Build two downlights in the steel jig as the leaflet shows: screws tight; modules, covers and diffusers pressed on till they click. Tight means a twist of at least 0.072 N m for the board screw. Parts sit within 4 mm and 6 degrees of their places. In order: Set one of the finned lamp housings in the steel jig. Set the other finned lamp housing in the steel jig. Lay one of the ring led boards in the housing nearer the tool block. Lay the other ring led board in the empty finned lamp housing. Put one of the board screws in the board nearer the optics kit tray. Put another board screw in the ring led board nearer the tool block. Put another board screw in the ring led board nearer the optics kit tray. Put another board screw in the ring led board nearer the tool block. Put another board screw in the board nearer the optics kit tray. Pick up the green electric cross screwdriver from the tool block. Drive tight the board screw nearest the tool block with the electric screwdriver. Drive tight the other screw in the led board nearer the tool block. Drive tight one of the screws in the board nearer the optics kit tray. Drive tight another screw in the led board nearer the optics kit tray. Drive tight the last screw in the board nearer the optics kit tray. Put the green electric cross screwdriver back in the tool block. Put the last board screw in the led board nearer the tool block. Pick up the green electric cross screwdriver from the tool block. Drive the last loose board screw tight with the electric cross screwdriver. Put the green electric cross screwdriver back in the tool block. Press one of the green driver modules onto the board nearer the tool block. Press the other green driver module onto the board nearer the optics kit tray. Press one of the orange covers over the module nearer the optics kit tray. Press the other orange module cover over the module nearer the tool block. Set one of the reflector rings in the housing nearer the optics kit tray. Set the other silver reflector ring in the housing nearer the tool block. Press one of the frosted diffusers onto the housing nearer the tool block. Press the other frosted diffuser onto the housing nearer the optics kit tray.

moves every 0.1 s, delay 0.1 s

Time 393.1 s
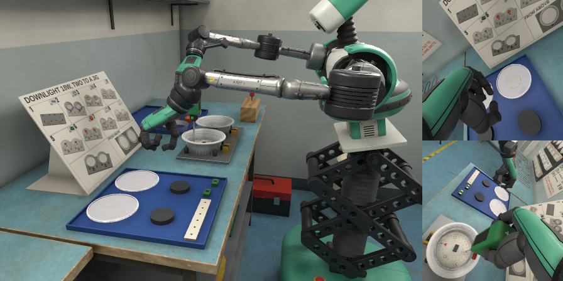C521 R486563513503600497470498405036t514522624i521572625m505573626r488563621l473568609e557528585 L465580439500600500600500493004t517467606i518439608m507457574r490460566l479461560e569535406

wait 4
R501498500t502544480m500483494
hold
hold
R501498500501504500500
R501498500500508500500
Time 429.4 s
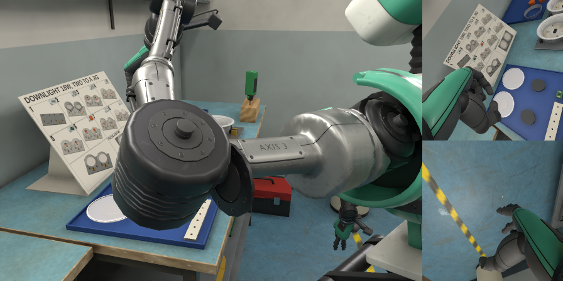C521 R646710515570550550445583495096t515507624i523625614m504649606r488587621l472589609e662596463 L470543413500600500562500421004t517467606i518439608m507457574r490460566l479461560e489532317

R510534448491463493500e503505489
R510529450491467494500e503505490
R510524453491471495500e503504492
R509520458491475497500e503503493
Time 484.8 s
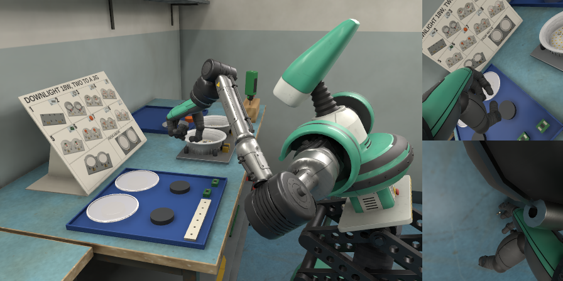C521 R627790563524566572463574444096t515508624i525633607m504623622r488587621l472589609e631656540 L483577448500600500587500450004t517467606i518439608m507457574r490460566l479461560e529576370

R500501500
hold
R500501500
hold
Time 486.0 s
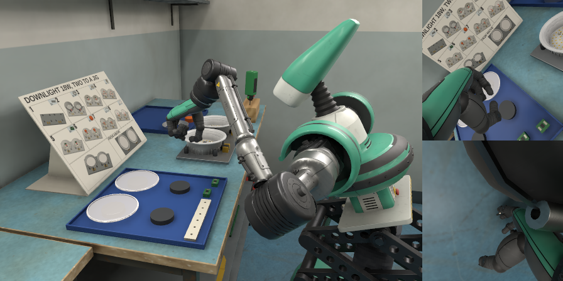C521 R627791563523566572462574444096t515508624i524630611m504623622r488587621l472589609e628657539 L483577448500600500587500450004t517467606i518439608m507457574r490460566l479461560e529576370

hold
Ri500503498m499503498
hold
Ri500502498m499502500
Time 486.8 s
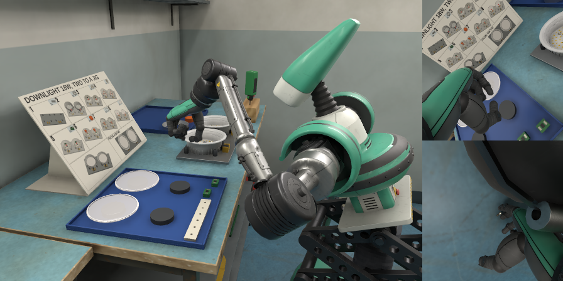C521 R627791562523567571462573444096t515508624i524631609m503622623r488587621l472589609e626657538 L483577448500600500587500450004t517467606i518439608m507457574r490460566l479461560e529576370

R500500502i504511490m504505498
Ri504513488m504506497
Rm504507496
Ri502509491m503508495
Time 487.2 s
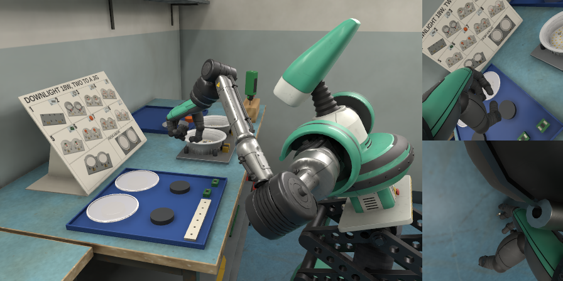C521 R627791562522567570462573443096t515508624i525633608m504622623r488587621l472589609e625657538 L483578448500600500587500450004t517467606i518439608m507457574r490460566l479461560e529576370

Ri501508491m502507495
Ri500507493
Ri499505494m501506498
Ri499506493m501503501
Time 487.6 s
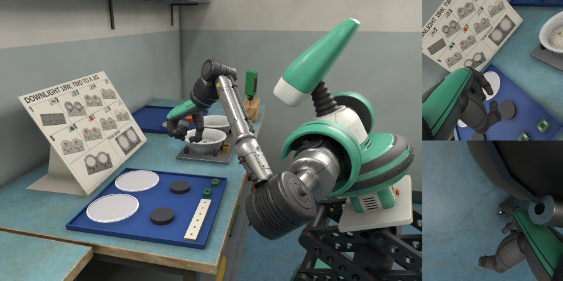C521 R627791563523568570462572443096t515508624i526636605m504625620r488587621l472589609e625657538 L483578448500600500587500450004t517467606i518439608m507457574r490460566l479461560e529576370

R498500497i499505494m501498503
Ri499503497m502498503
R498499500i500503498m502499503
Ri500499502m503501502
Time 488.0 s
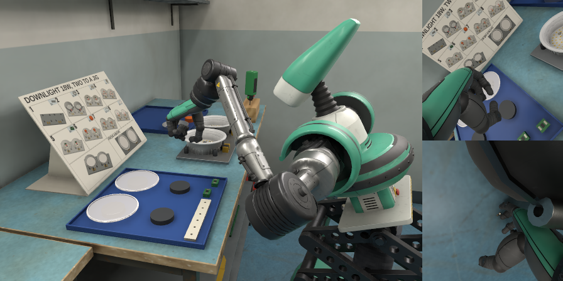C521 R627791563522568570462572442096t515508624i525634606m503622623r488587621l472589609e625657538 L483578448500600500587500450004t517467606i518439608m507457574r490460566l479461560e529576370

R499499502i499496504m503505499
Ri499499502m503509495
R501498503i498503498m502511493
R502498502i498506495m502509493
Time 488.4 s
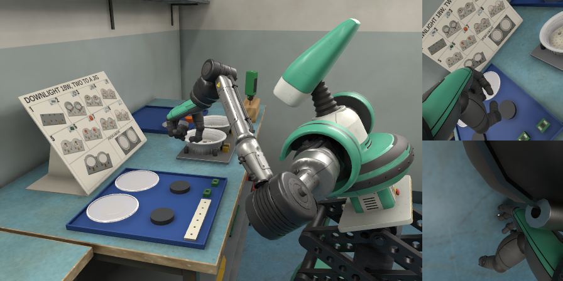C521 R626792562522569569462571441096t515508624i525631610m504618626r488587621l472589609e624657538 L483577448500600500587500450004t517467606i518439608m507457574r490460566l479461560e529576370

Ri497507493m501510493
R501499499i497507493m501512492
R500499498i498506493m501511494
R499499497i500506493m501508498e499500499
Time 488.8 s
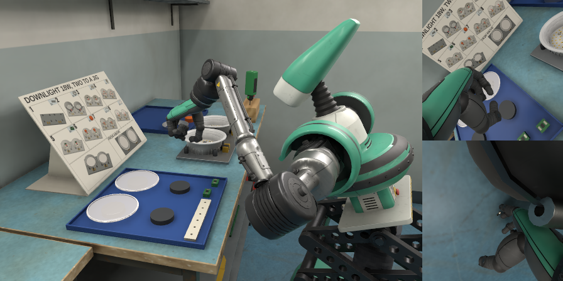C521 R627791563523568570462572442096t515508624i524635607m504624619r488587621l472589609e625657538 L483577448500600500587500450004t517467606i518439608m507457574r490460566l479461560e529576370

Ri502506493m502501502
Ri504506494m503496505
Ri505506494m503495505
Ri506506494m502495505
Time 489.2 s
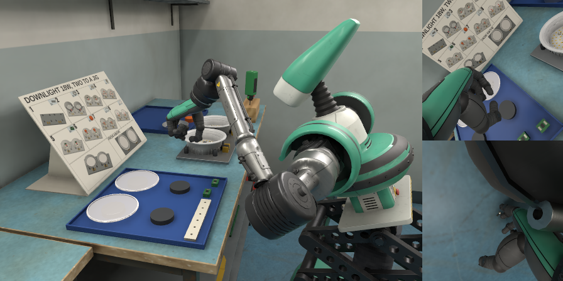C521 R627791562523567571462573443096t515508624i524635606m504623622r488587621l472589609e625657539 L483577448500600500587500450004t517467606i518439608m507457574r490460566l479461560e529576370

Ri506506494m501498503
Ri502500500m500501500
Ri501495503m498505496
Rm497507493
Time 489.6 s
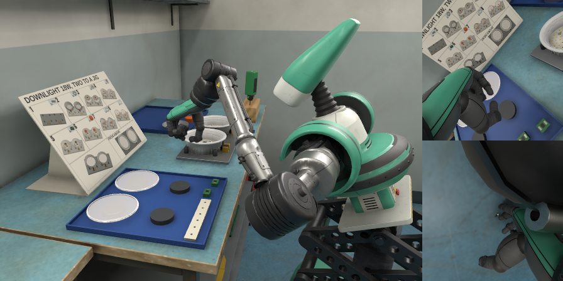C521 R627791561522568570461572442096t515508624i526633608m505619625r488587621l472589609e626657539 L483577448500600500587500450004t517467606i518439608m507457574r490460566l479461560e529576370

Rm497507493
Ri502496503m497508493
Rm499508495
Rm501506499
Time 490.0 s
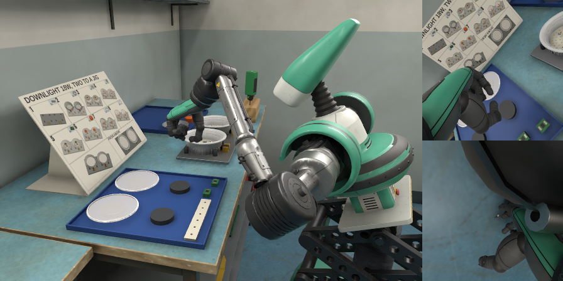C521 R627792561522569569461571441096t515508624i524632608m502625619r488587621l472589609e626657539 L483577448500600500587500450004t517467606i518439608m507457574r490460566l479461560e529576370

Rm504497505
Rm506493507
Rm507492506
Ri501498501m508492506
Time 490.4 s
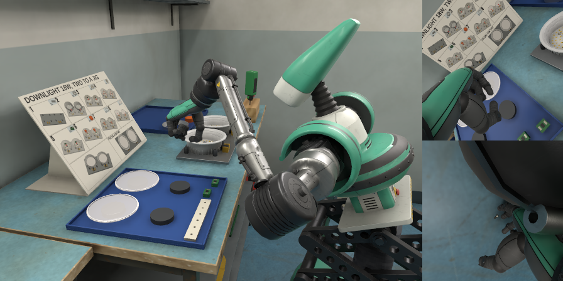C521 R626792560522570568461570441096t515508624i526629611m503623621r488587621l472589609e626657539 L483577448500600500587500450004t517467606i518439608m507457574r490460566l479461560e529576370

Rm508494505
Rm507496504
Rm505499501
Rm504502498
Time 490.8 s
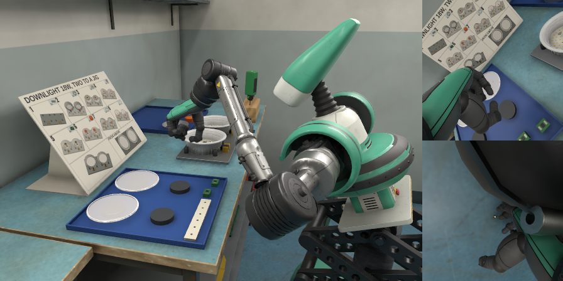C521 R625791560521570568460570440096t515508624i527627612m506621625r488587621l472589609e627657540 L483577448500600500587500450004t517467606i518439608m507457574r490460566l479461560e529576370

Rm502505495
Rm501507493
Rm500506494
Rm501504498
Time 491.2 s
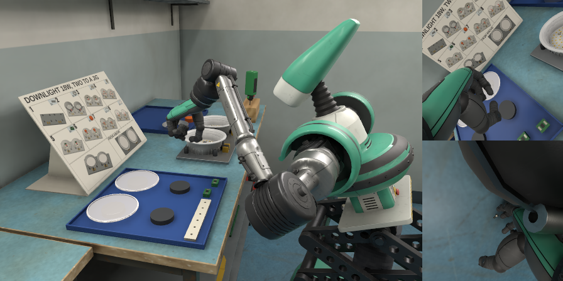C521 R626792561521569569460571441096t515508624i527627612m504625620r488587621l472589609e627657540 L483577448500600500587500450004t517467606i518439608m507457574r490460566l479461560e529576370

Rm501500503
Rm503493507
Rm504493507
R504497505m504492507
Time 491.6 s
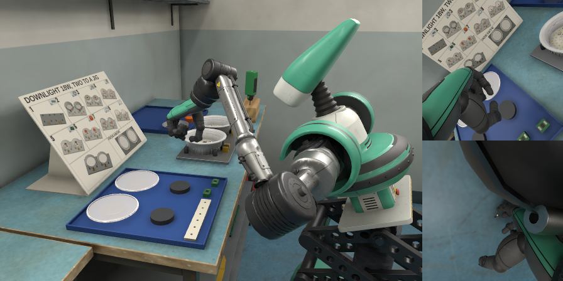C521 R627791561522568569461571442096t515508624i527627612m503625620r488587621l472589609e626657539 L483577448500600500587500450004t517467606i518439608m507457574r490460566l479461560e529576370

R504495507m505492506
R504495505m503495504
R499495499m499503498
R501494500m497506496
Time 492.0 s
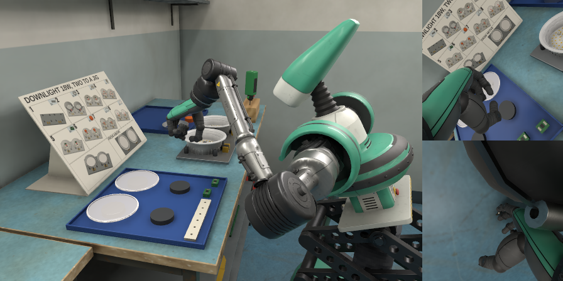C521 R627790562523567571462573443096t515508624i527627612m508616627r488587621l472589609e630656543 L483577449500600500587500450004t517467606i518439608m507457574r490460566l479461560e529576370

R501494502m497506496
R502495502m498503497
R502497502
R503499503
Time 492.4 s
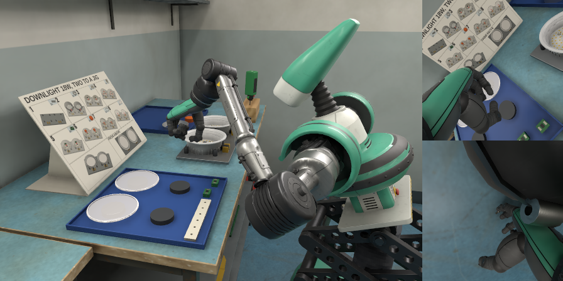C521 R628788562524566571463574444096t515507624i527627612m505623623r488587621l472589609e634654547 L483577448500600500587500450004t517467606i518439608m507457574r490460566l479461560e529576370

hold
hold
hold
R501501498501500501500
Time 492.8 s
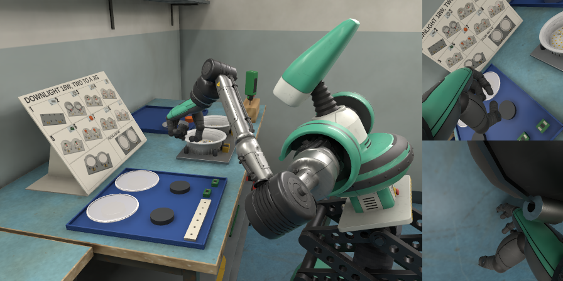C521 R628788563524566572463574444096t515508624i527627612m504623622r488587621l472589609e634654547 L483577448500600500587500450004t517467606i518439608m507457574r490460566l479461560e529576370

R501502496502500502500
R501502496501500502500
hold
hold
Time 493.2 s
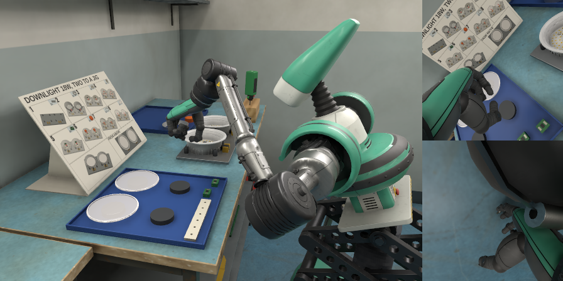C521 R628788562522565573461574445096t515508624i527627612m504623622r488587621l472589609e634655545 L483577448500600500587500450004t517467606i518439608m507457574r490460566l479461560e529576370

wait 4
Ri497496504
Ri497495504
Ri497497503
hold
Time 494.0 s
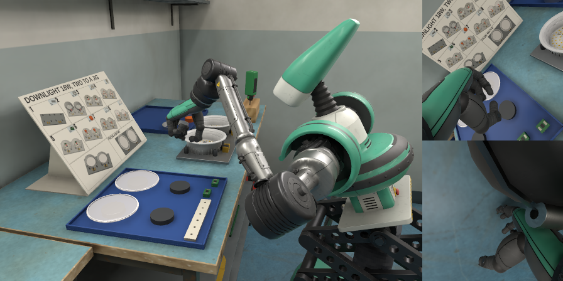C521 R628788562522565572461574445096t515508624i525625614m504623622r488587621l472589609e634655545 L483577448500600500587500450004t517467606i518439608m507457574r490460566l479461560e529576370

hold
hold
hold
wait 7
R500498503500501497500
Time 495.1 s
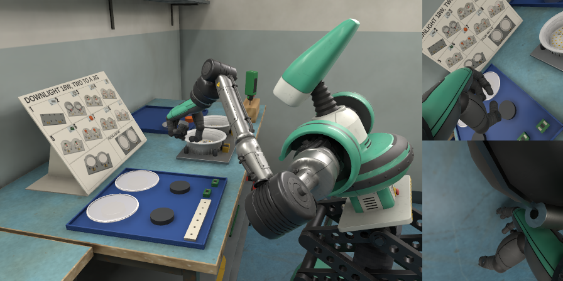C521 R628788562522565572461574445096t515508624i523624615m504623622r488587621l472589609e634655545 L483577448500600500587500450004t517467606i518439608m507457574r490460566l479461560e529576370

R500495505499502494500
R499494506499503493500
R500495505499503492500
R500495505499503492500
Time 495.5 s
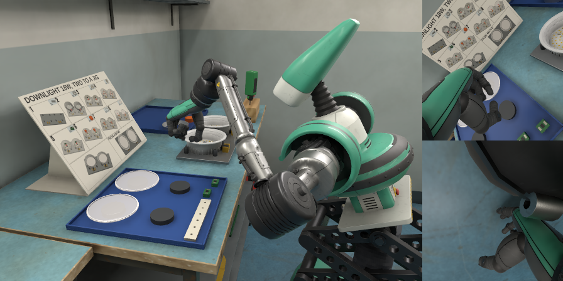C521 R629786564529564571465577446096t515508624i523624615m504623622r488587621l472589609e634654548 L483577448500600500587500450004t517467606i518439608m507457574r490460566l479461560e529576370

R500495505498503493500
R501497503
hold
hold
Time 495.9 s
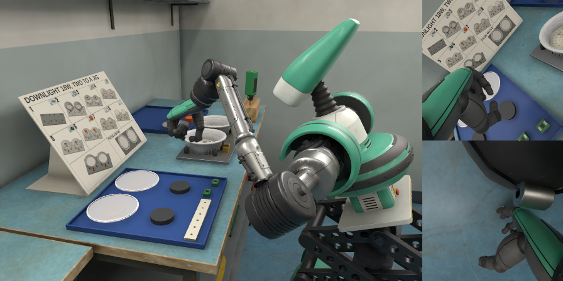C521 R629785565536563569470578445096t515508624i523624615m504623622r488587621l472589609e632653551 L483577448500600500587500450004t517467606i518439608m507457574r490460566l479461560e529576370

Rt500498500
Rt500488500i499502498m500502498r500503500l500501500
Rt498474496i499507494m500504494r500515498l499508497
Rt498465488i498505493m500507490r500526494l498519490
Rt501470485i499507493m500506489r500536486l498528482
Rt500480485i499505493l498527479
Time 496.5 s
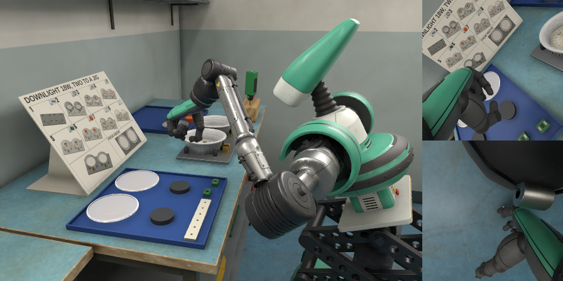C521 R629785565536563569470578445096t514484622i522628613m504626616r488600620l472596607e632653550 L483577448500600500587500450004t517467606i518439608m507457574r490460566l479461560e529576370

Rt501490491i500501496
Rt500496495i500499499m500501498r500508494
Rr500505496
R499501500501499500500l499504495
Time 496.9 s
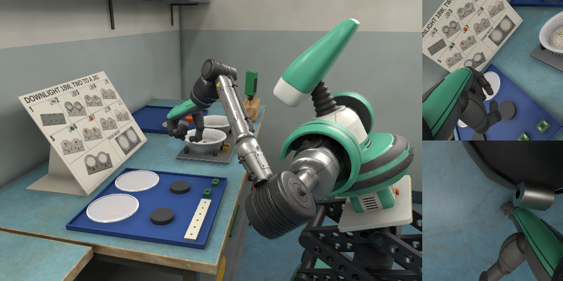C521 R629785565536563569470578445096t514465608i521630607m504630609r488626608l470620589e632653550 L483577448500600500587500450004t517467606i518439608m507457574r490460566l479461560e529576370

R499504500501495502500
R498506499501493504500
R499506499501492505500
R498505498501493504500
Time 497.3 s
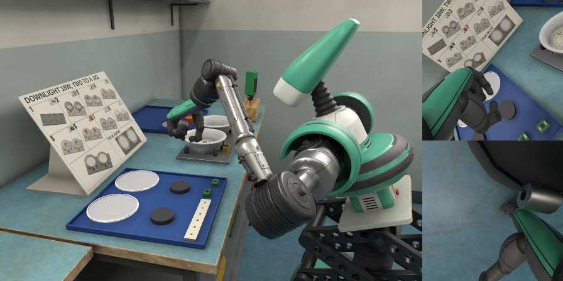C521 R628787565531563572471578445096t515464606i521629607m504630608r488631604l470624585e631654548 L483577448500600500587500450004t517467606i518439608m507457574r490460566l479461560e529576370

hold
hold
hold
R501501500
